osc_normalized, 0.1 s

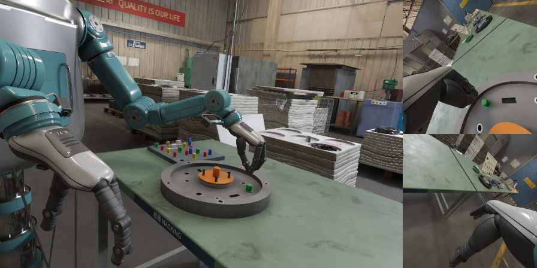R 473 -206 137, 0 0 -100, 100 0 0, 96, tips 15 -12 123, 21 106 124, 4 106 125. L 611 286 99, 12 4 -99, -99 12 -12, 0, tips 15 -42 124, 23 -50 125, 6 -51 125. Base. Camera 693 -434 342, -31 93 -21, 94 34 9

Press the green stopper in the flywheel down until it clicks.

[0.000, 0.000, 0.000, 0.000, 0.000, 0.000, -1.00, 0.000, 0.000, 0.000, 0.000, 0.000, 0.000, 0.000, 0.000, 0.000, 0.022, -0.003, 0.010, -0.013, 0.032, 0.000, 1.00, 0.000, 0.000, 0.000, 0.000, 0.000, 0.000, 0.000, 0.000, 0.000, 0.000, 0.000, 0.000]
